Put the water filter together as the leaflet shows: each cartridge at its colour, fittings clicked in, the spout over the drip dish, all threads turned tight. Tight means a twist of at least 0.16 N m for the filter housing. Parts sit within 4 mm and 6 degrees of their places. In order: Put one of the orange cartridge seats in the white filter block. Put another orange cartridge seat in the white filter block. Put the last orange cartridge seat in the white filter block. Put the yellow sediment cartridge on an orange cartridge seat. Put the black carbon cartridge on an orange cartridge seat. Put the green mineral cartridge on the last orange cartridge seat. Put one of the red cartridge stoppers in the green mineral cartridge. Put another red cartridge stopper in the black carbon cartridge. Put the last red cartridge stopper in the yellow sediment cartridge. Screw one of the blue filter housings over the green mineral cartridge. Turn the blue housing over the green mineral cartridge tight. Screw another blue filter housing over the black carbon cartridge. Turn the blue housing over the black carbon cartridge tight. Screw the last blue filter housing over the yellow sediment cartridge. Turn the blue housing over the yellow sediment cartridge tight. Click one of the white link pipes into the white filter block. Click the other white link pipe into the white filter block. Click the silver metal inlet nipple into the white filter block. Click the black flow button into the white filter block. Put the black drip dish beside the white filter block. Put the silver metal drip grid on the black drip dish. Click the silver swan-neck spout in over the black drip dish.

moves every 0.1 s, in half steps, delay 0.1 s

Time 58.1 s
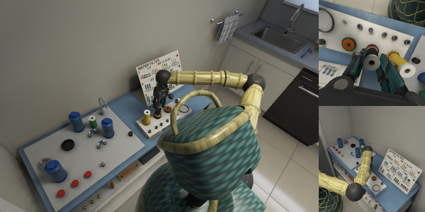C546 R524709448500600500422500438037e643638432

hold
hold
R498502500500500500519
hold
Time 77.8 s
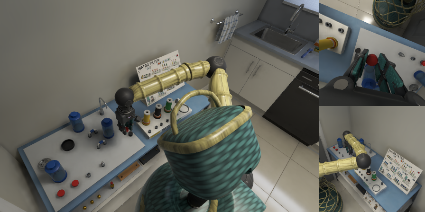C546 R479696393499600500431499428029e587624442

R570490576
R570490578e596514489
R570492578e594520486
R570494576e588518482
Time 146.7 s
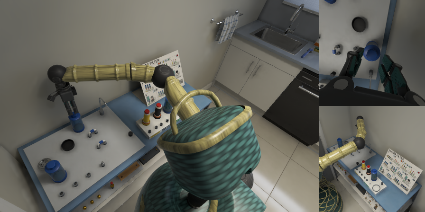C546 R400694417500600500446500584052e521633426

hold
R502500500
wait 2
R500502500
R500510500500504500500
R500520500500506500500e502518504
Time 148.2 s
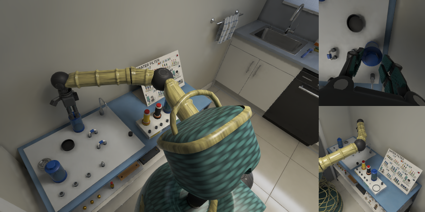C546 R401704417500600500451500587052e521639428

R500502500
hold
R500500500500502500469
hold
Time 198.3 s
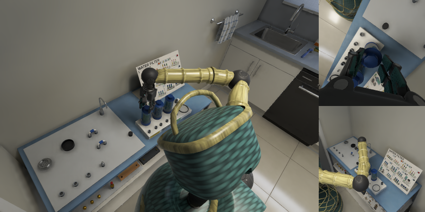C546 R504696432500600500410500543050e625639439

R498498500500396500500
R498500500500398500500e500510502
R498500498500398500500
R500500498500398498500e498516504
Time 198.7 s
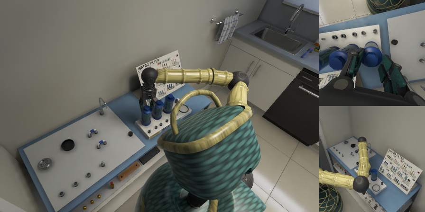C546 R504696432500600500406499466050e625641440

R500500498500398498500
R500502500500398500500
R500502500500398500500e502508500
R500502500500424500500
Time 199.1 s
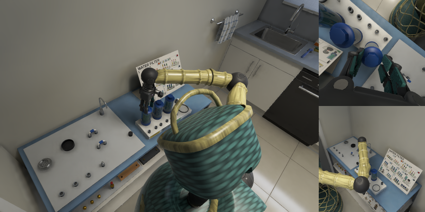C546 R504696432500600500458500409050e625644440

R498500500500468500500
hold
R500500498500500500472
hold
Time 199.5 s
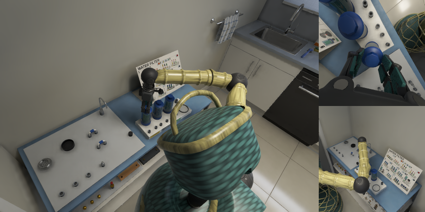C546 R504696432500600500481500402050e625644440

hold
hold
hold
hold
R498500498500544500500e502498500
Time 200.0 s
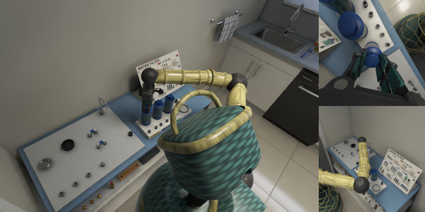C546 R504697432500600500481500402035e625644440

R498500498500588500500
R498500498500602500500e498496500
R498500498500604500500
R498500498502604500500
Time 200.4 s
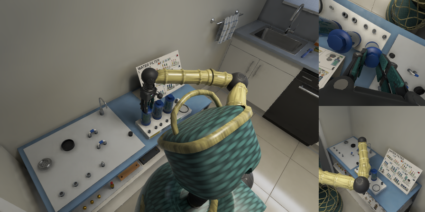C546 R504697432500600500427500431035e625644440

R498500496502604500500e502488498
R496500496500604500500
R496500496500602500500e496492500
R496500496500602500500
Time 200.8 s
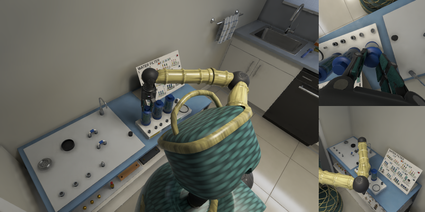C546 R505697433500600500400500503035e625641439

R494500496500604500500
R494500496500604500500e498490500
R494500496500602502500
R492500496500604502500e498494500
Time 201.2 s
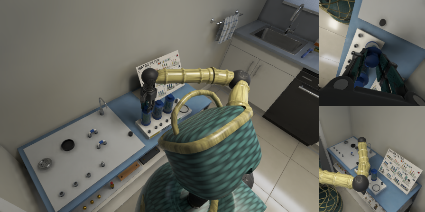C546 R505697432501600501432500573035e625639439

R492500496500604502500e498494500
R492500498500604502500e502490498
R492500498500604502500e500490498
R492500498502604502500e500488498
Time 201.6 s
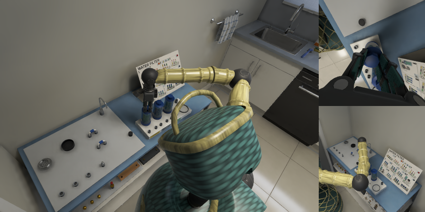C546 R505697432501600500504500600035e625636439

R492500500502604502500e500486498
R492500500502604502500e498488498
R492500500502604502500e498488498
R492500502502604502500e496488498
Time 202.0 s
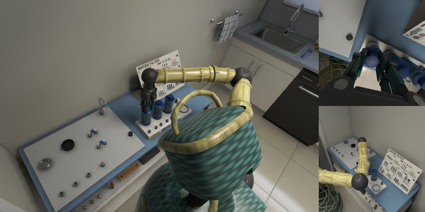C546 R505697432501600499566500575035e625634438

R492500502504602500500e498484498
R492500502504604500500e498484498
R494500502502604500500e496486498
R494500502502600500514
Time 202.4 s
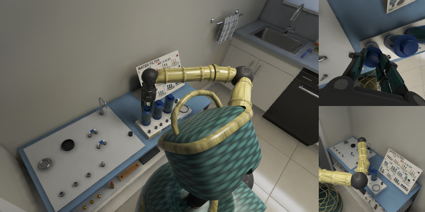C546 R505697432500600500600500496035e625631438

R494500502502568500500
R496500502500526500500
hold
R500500498500498500500
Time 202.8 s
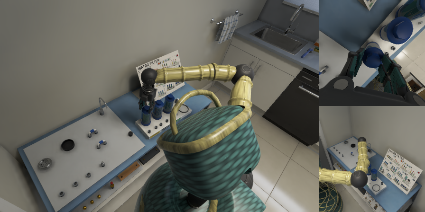C546 R504697432500600500590500457049e625629437

R500498498500466500500
R498496500500424500500e498516504
R500496500500402500500
R500500500500398500500
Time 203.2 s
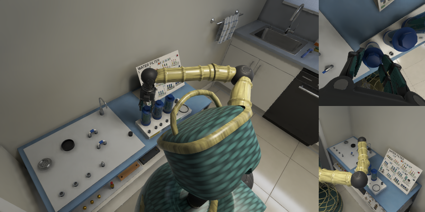C546 R504697432500600500600500493049e625630438

R500500500500396500500e502512502
R500500498500398500500
R500500500500398500500e498518504
R500498500500398500500
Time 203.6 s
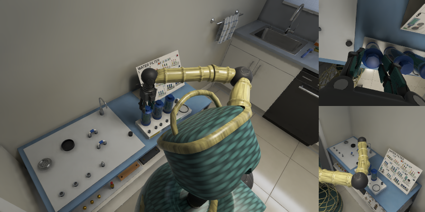C546 R504697432500600500575500566049e625633438

R498500500500398500500
R498500498500398500500e502512502
R500500498500398500500
R500500500500398500500e502514502
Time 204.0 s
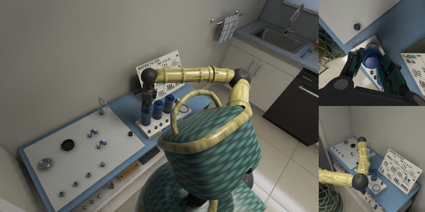C546 R504697432500600500506500600049e625636439

R500500500500396500500
R500500500500396500500e500514502
R498498500500398500500
R500500500500398500500
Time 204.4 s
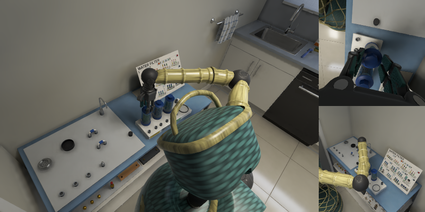C546 R504697432500600500433500574049e625638439

R500500498500398500500e500514502
R500500498500398500500
R500500500500398500500
R498500500500398498500e498514504
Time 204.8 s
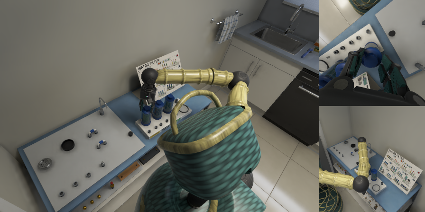C546 R504697432500600500400500505049e625641439

R498500498500398498500
R498500500500396500500
R500498500500396500500e504508500
R500500500500398500500
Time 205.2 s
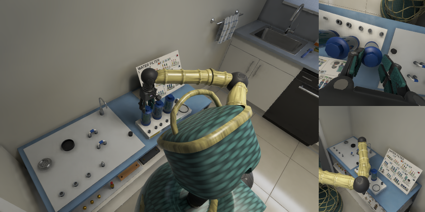C546 R504697432500600500426500433049e625643440

R500504500500398500500e500516502
R500502500500424500500
R500502498500468500500
hold
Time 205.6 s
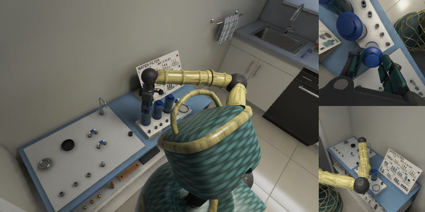C546 R504697432500600500480500402049e625645440

R498498498500500500472
R498498500
hold
hold
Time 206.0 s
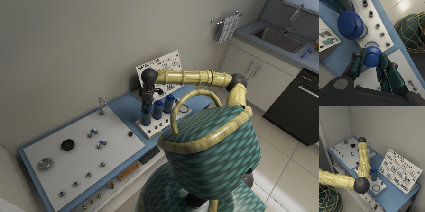C546 R504697432500600500481500402036e625645440

hold
hold
R500500498500544500500
R500500498500588500500
R500500498500602500500e500492498
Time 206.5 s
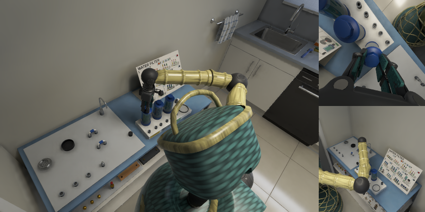C546 R504697432500600500459500409036e625645440

R498500498500604500500
R498500496500602500500e498494500
R498500496500602500500
R498500496500602500500e496494500
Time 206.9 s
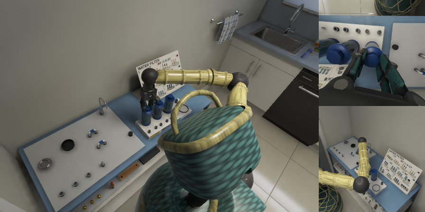C546 R505697433500600500406500465036e625643440

R496500494500604500500
R496500494500604500500
R494502494500604500500e496492500
R494502494500604500500
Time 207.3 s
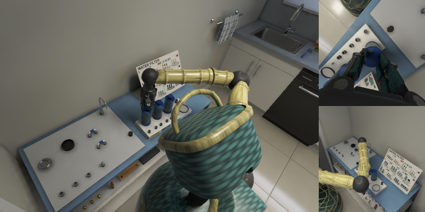C546 R505697433500600500409500542036e625640439

R492502496500602500500
R492502496500602502500e498494500
R492502496500602502500e498496500
R492502498500604502500e500490498
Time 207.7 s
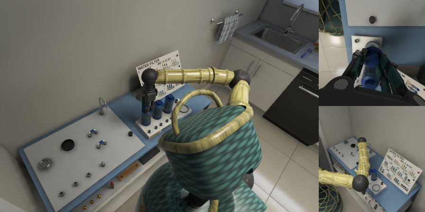C546 R505697432501600500465500594036e625638439

R490502498500604502500e500488498
R490502498502602502500e498492500
R490502500502604502500e498492500
R490502500502604502500e500488498
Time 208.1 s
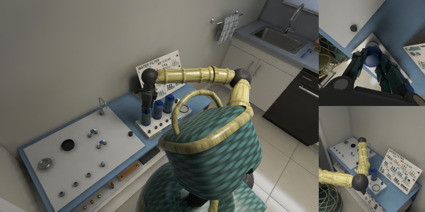C546 R505697432501600499541500591036e625636439

R490502502502604502500e498488498
R492502502504604502500e498488498
R492502502504604500500e496490500
R492502502502602500500
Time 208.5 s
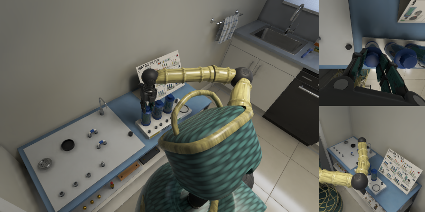C546 R505698432500600499594500534036e625633438

R492502504502604500500
R494502504502602500514e494486498
R494502504502568500500
hold
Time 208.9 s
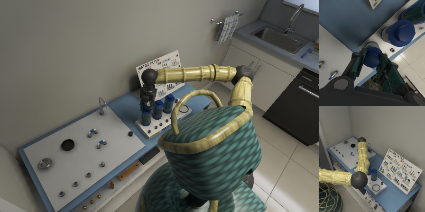C546 R504698432500600500592500461046e625630438

R500498498500504498500
R502498498500498500500
R500498500500464500500
R500496500500422500500
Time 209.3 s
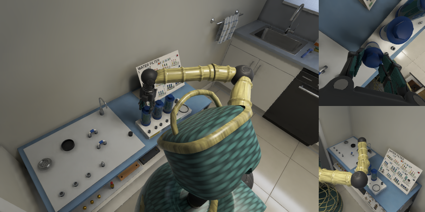C546 R504698432500600500592500461050e625630438

R498496500500402500500e498516504
R498500498500398500500
R500502500500398500500
R500500500500398500500e502514502
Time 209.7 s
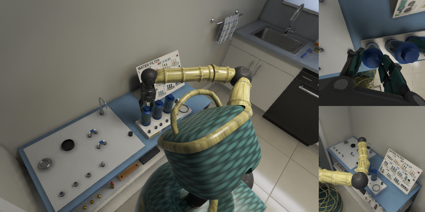C546 R504697432500600500594500533050e625632438

R500498498500398500500
R500500498500398500500
R500500500500398500500e504512502
R500500500500396500500
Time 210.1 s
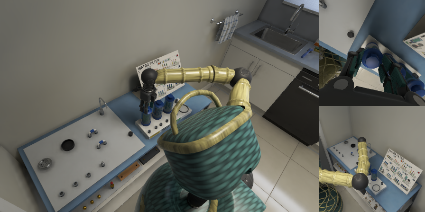C546 R504697432500600500544500590050e625634438

R498500500500396500500e498518504
R498500500500398500500
R500500500500398500500
R500498500500398500500e498514502
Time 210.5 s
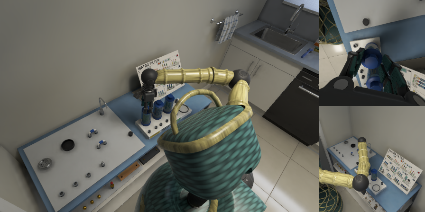C546 R504698432500600500466500594050e625638439

R500500498500398500500
R500502498500398498500
R500498500500398498500e498508502
R498498500500398500500
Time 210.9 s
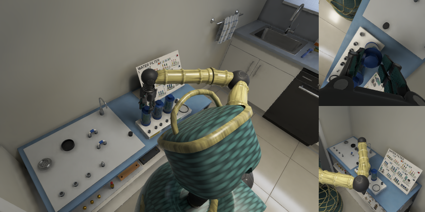C546 R504697432500600500410500543050e625640439

R498500500500398500500
R500500498500398500500e498514502
R500500498500396500500
R500500500500398500500
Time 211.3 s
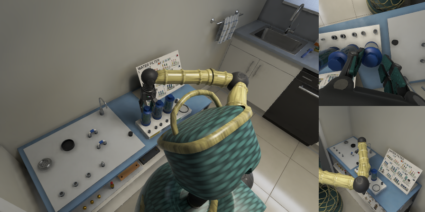C546 R504697432500600500406500466050e625642440

R500500500500398498500e500508502
R498500500500398498500
R498502500500398500500e498514502
R500502500500426500500
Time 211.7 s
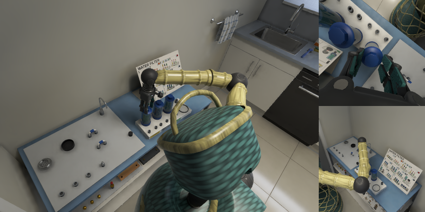C546 R504697432500600500458500409050e625644440

R500502498500468500500
hold
R498500498500500500472
hold
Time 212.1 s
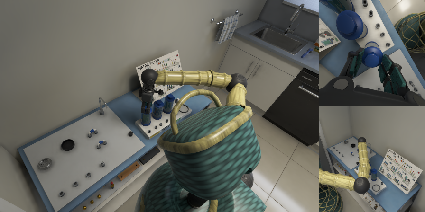C546 R504698432500600500481500402050e625646440

hold
hold
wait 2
R500500498500542500500
R500500498500586500500e498496500
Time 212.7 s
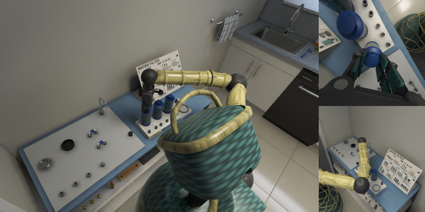C546 R504698432500600500481500402036e625646440

R500500498500602500500
R500500498500602500500
R498500496500602500500e502490498
R498500496500602500500
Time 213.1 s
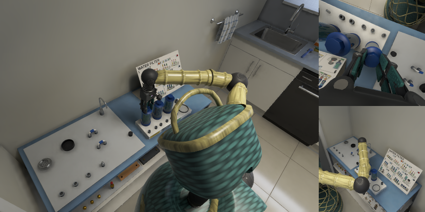C546 R504698433500600500421500438036e625643440

R498500496500602500500e498496500
R496500494500602500500
R496500494500602500500
R494500494500602500500e498492500
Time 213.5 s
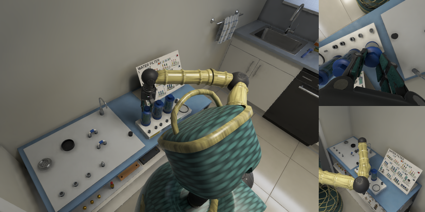C546 R505698433500600500401500511036e625642440

R494500494500602500500
R492500494500602502500
R492500496500602502500e496494500
R492500496500602502500e498498500
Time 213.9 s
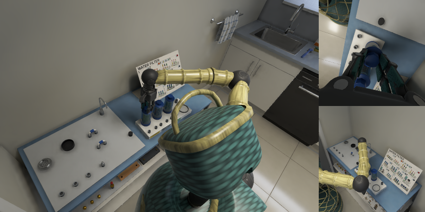C546 R505698433501600500436500577036e625639439

R490500496500602502500e500494500
R490500498502602502500e502488498
R490500498502602502500e500488498
R490500500502602502500e502488498
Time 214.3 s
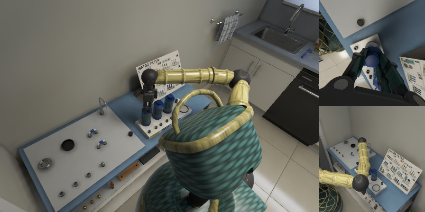C546 R505698432501600499509500600036e625637439

R490500500504602502500e500490500
R490500502504602502500
R490500502504596502500
R492500502504560502500
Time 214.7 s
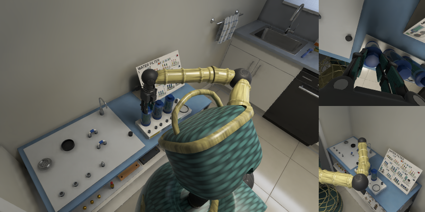C546 R505698432501600499576500565036e625635439

hold
R492500504502504500500
hold
R492500504502506500500
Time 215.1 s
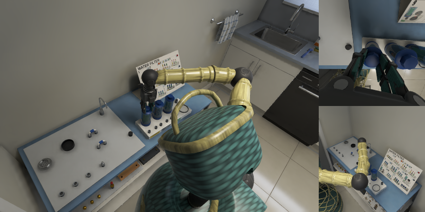C546 R505698432500600499590500543036e625634438

R492500504502524500500
R492500504502538500500e496502502
R492500504502528500500e494504502
R494500504502512500500e496498500
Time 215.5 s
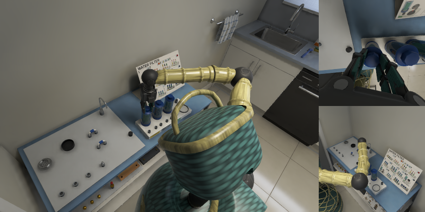C546 R505698432500600499594500533036e625634438

hold
hold
R498500500500500500500
hold
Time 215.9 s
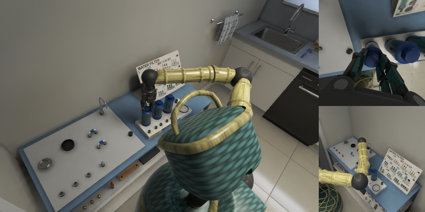C546 R505698432500600499597500525036e625633438

hold
hold
R498500500
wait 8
R500500500500500500516
hold
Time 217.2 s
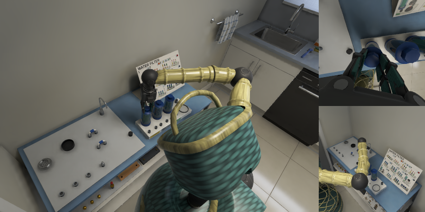C546 R505698432500600499597500525036e625633438

hold
hold
R498496500
R494490502502502500500
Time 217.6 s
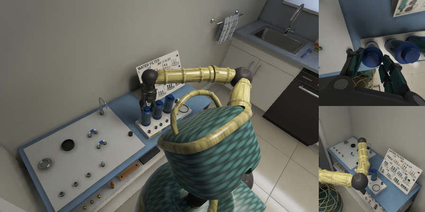C546 R505698432500600499597500525052e625634438

R494480502
R494472498
R492464494500494500500
R484458490500480500500
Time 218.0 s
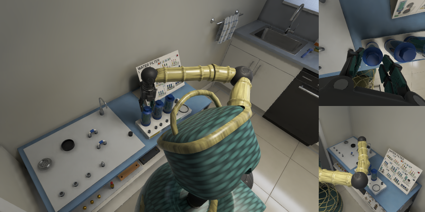C546 R504694432500600500597500524052e625631438

R476462483500470500500
R467472477500466500500
R461484473500464500500e458498511
R457494471500464500500
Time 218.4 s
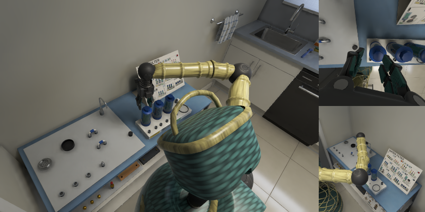C546 R499687428500600500590500543052e620627438

R457504471500464500497
R457508469500464500500
R459510469500464500497
R459514471500464500500
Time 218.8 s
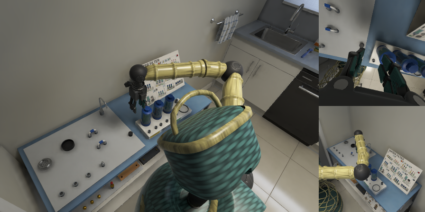C546 R490687422500600500575500566049e609627441

R459516471500462502497e454512509
R459516471500464502500e456516509
R461518471500464500497e454516509
R461520471500464500500
